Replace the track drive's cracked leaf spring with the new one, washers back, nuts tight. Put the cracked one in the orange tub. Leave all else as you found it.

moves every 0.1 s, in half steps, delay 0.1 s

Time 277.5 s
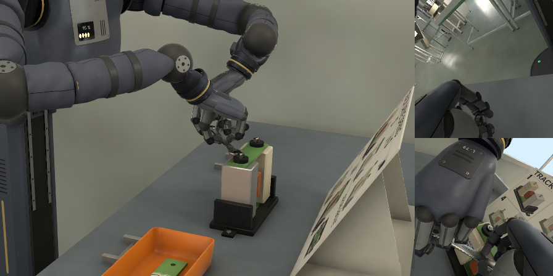C518 R511608568506599514595490530003t518533606i519557609m506545565r490541558l478541553e418568510 L504608589504599487595500531006t515464624i523443626m506442625r490460566l478461560e531563677

R478498487500466500500 L450500477500466500500t500501500m500500501
R479500483502464500500 L451500473500464500500e502488490
R481500484502464500500 L456498470500464500500e502488484
R483500486500464500500 L457498470500464500500e499490475
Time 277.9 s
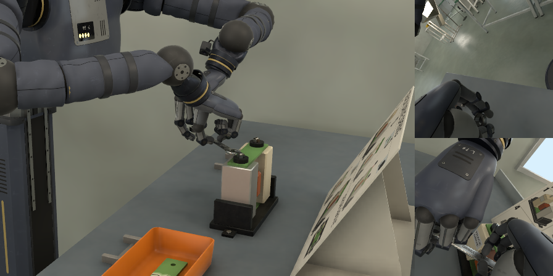C518 R506608565502599516584490553002t518533606i519557609m506545565r490541558l478541553e415566508 L494608584508599489585499553007t515464624i523443626m506442626r490460566l478461560e532562677

R483500486500464500500 L460500469500464500500
R483500484500464500500 L461500463498464500500
R484500480500464500500 L464500459498464502500
R486500480500464502500 L466500458500464502500
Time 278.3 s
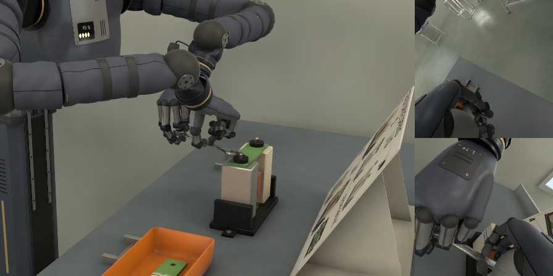C518 R502608562498599515567490573002t518533606i519557609m506545565r490541558l478541553e414566508 L485608577511599491567499574007t515465624i523443626m506442626r490460566l478461560e531560670

R488498481500464500500 L471500457500464500500
R490498479500464500500 L473500455500464500500
R491500477500464500500 L475500454500464500500
R493498478500466500500 L478500452500464500500
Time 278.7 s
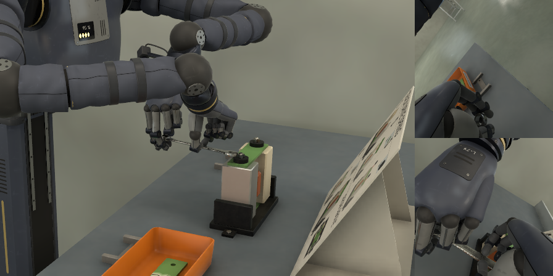C518 R499608557494599514545490589002t518533606i519557609m506545565r490541558l478541553e417567509 L479608567512599494545500589007t515465624i523443626m506442626r490460566l478461560e529561659

R493500478500466500500e527490506 L483498449498464500500
R495500478500466502500 L486498452498468500500
R501502486498480502500 L496500470498480500500
R505504497 L504504491
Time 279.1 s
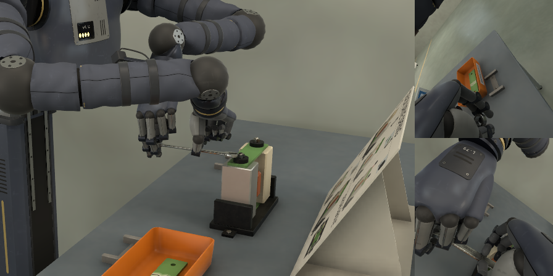C518 R498608552490599513522490597002t518533606i519557609m506545565r490541558l478541553e423566511 L476608557513599497523500597007t515465624i523443626m506442626r490460566l478461560e524563648

R506506501 L506506501
R505508503500500500500 L503508503500500500500
R505508503 L503506503
R505506503 L503504503t500499500
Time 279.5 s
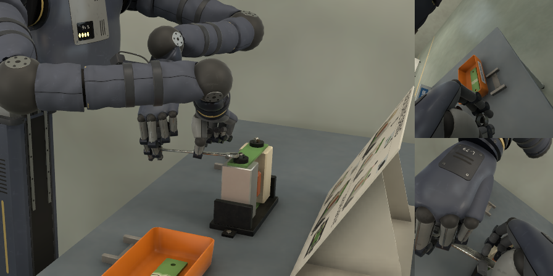C518 R499609552490599512521490597002t518533606i519557609m506545565r490541558l478541553e425566512 L477609557513599497521500598008t515465624i523443626m506442626r490460566l478461560e523564647

R506504499 L504502499
R507502495 L505500497
R508502500 L504498499t500498499m500500499
R510502502 L505498503i500500499e504488501
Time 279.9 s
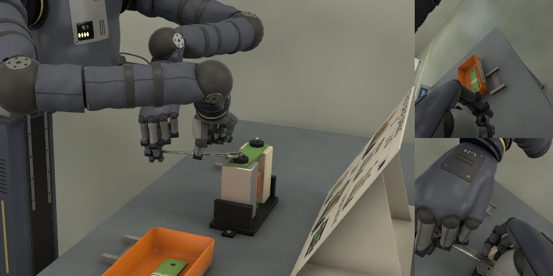C518 R499609552490599512521490597002t518533606i519557609m506545565r490541558l478541553e425567512 L477610556513599497521500598008t515465625i524442626m506442626r490460566l478461560e523564647

R512502501 L506500501e504490501
R511502498 L507500497t499497500e500500500
R508502500 L507500497
R508502502 L506500499t500495498i500502499m500501499l501500499
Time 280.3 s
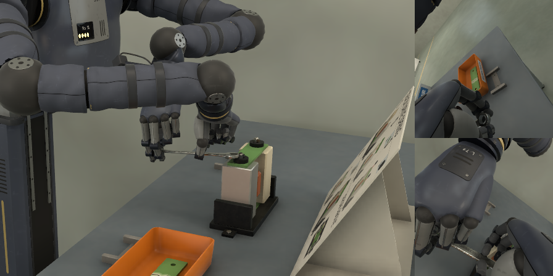C518 R500609552490599512521490597003t520533606i519557609m506545565r490541558l478541553e426567512 L478610556513599497521500598009t515465625i524441625m506442625r490460566l478461560e523563647

Lt501490496i499505498m500504498r500500497l501500497
Lt501491497
Lt501489497i499506499m500504499r500500497l501500497
Lt501484494i498509497m500505498r500500497l501500497
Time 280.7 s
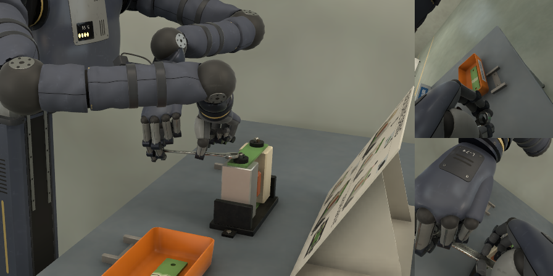C518 R500609552490599512521490597003t520533606i519556608m506545565r490541558l478541553e426567512 L478610557513599497521500598004t516463624i524442625m506446623r490460564l479461557e524563648

Rt497502499i501495497r500501499l500501499 L502498500t501484494r500500497
Lt500488496i499507498m500502500r500500497l500500498
R502504500 L494498499500500500500t500492498i500505499m500499501r500500497l500500498
R498504500 L488498497t500494498l500499498
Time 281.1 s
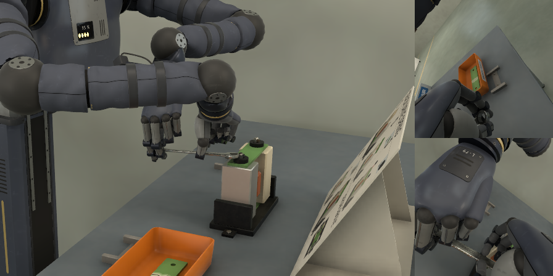C518 R500609552490599512521490597003t520533606i519556608m506545565r490542557l478541552e426566512 L478610557514599497521500598000t516461623i524442625m506448623r490460560l479461554e524563648

L490498500t500496499i499504499m500498500r500499498l500499498
R498504502 Lt501500500i499501500l500499499
Lt501500500i500499500m500498501r499498500l500499500
Lm500499501r499499501l500500501
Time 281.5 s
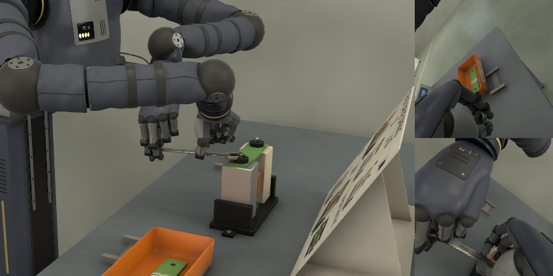C518 R500609552490599512521490597003t519533607i519556608m506545565r490542557l478541552e426566512 L477610557514599497521500598000t515460623i523445625m506445624r490459558l479460552e523563647

Lt500501500r500500502l500500502
Lr500501503l500501503
R498500500500498500500 L497496497500498500500t500501501r500501503l501501503
R496494499500496500500 L495490493500496500500r500500503l501501503
R497492497500496500500 L495490493500496500500
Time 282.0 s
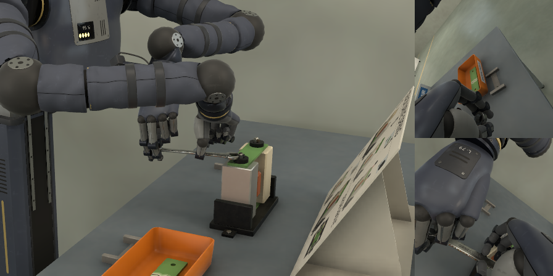C518 R500609552490599512520490597003t519533607i519557608m506545565r490542557l478541552e425566512 L476610556513599497520500598003t515462624i524444625m506444625r490459561l478460555e523563646

R500496498 L501496496i500500501r500500502
R504506501 L504504501t500501500i500499501m500499500l500500501
R504516501 L504508501
R502518500 L502508500t500499500i500501500m500501500l500500501
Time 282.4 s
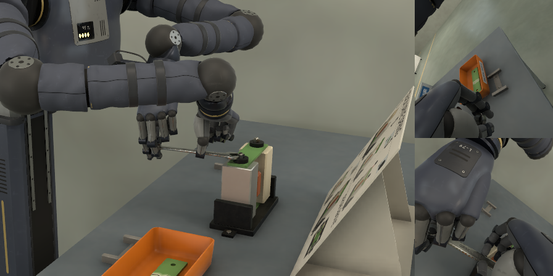C518 R499608551490599512518490598003t518533607i519557608m506545565r490542557l478541552e426566512 L476609555513599497519500598004t515463624i524443626m506444625r490459564l479461557e522563645

Lr500500501
R502508500
R502502500 L502498500t500498499
R502500498 L502498498
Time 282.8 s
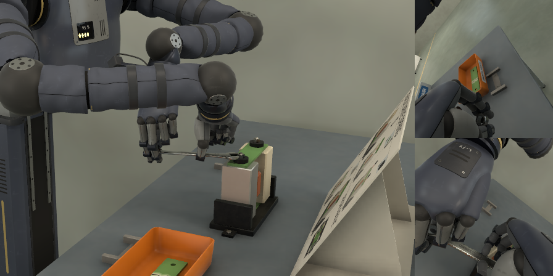C518 R500610551490599512519490598003t518533607i519557608m506545565r490542557l478541552e426567512 L476610555513599498519500598006t515464625i524444626m506442626r490459565l479461558e522564646

hold
R504502499 L504498499
R503502503 L503498505
R503502505 L503500505
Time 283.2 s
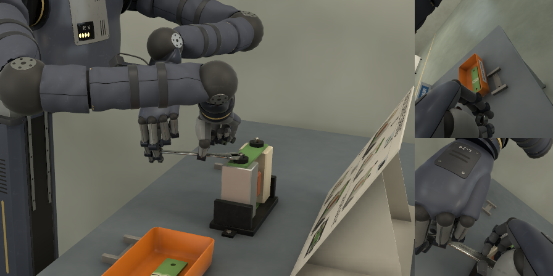C518 R500609551490599512519490598003t518533607i519557608m506545565r490542557l478541552e427567513 L477610555513599497519500598006t515464624i524444626m506443626r490459565l479461558e522563646

R504502501 L504500499
R504502499
R504502501 L504498501
R503502503
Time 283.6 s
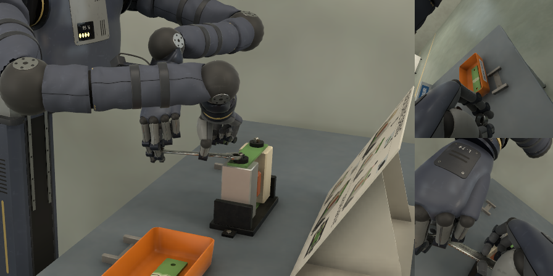C518 R501609551490599512519490598003t518533607i519557608m506545565r490542557l478541552e427567513 L478610555513599497519500598006t515464624i524444626m506443626r490459565l479461558e523563646

R504502501 L504500501
hold
R502502500
Rt498502497i500495498
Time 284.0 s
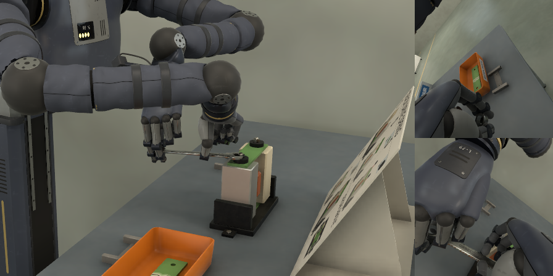C518 R501609552490599512519490598003t518533607i519557608m506545565r490542557l478541552e428567513 L478610556513599497519500598006t515464624i524444626m506443626r490459565l479461558e523563647

hold
hold
R502502498500496500500 L503498497500496500500
R505500497 L503498495500494500500
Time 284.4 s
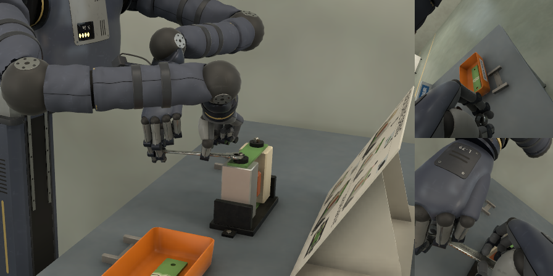C518 R501609552490599512518490598003t517533606i518557608m506545565r490542557l478541552e428567513 L478610555513599498518500598006t515464624i524444626m506443626r490459565l479461558e523563647

R508500502500502500500 L506498501500502500500
R509500504500508500500 L508500510500508500500
R509500504 L508500510
R508502502498500500500 L507500504500500500500
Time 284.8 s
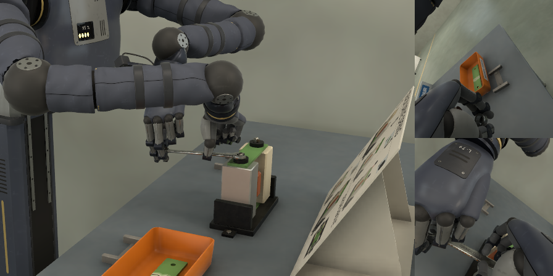C518 R503609552490599512520490597003t517533606i518557608m506545565r490542557l478541552e429567514 L480610556513599497520500598005t515464624i524444626m506443626r490459565l479461558e523563648

R506502499 L507500497
R509502498500498500500 L507500495500498500500
L505500497500498500500
hold
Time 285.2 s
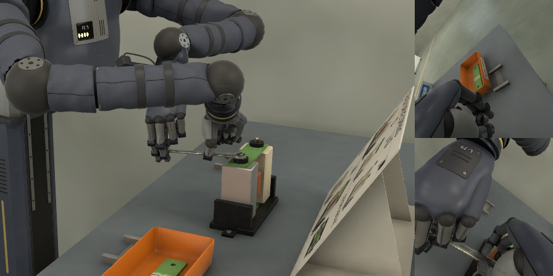C518 R503609552490599512519490598003t518533606i518557608m506545565r490542557l478541552e430567514 L480610556513599497519500598005t515464624i524444626m506443625r490459565l479461558e524563648

hold
R502500500
hold
hold
hold
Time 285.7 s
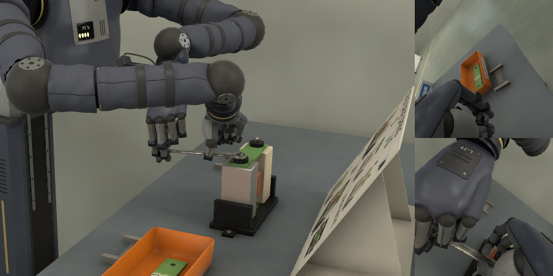C518 R503609552490599512519490598003t518533606i518557608m506545565r490542557l478541552e430567514 L480610556514599498519500598005t515464624i524444626m506444625r490459565l479461558e524563648

R502500500
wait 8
Rt499501499i500497499
Rt500501500i500499500
Rt500499500i500501500
Rt500497501i500503500
Rt500495500i500504500
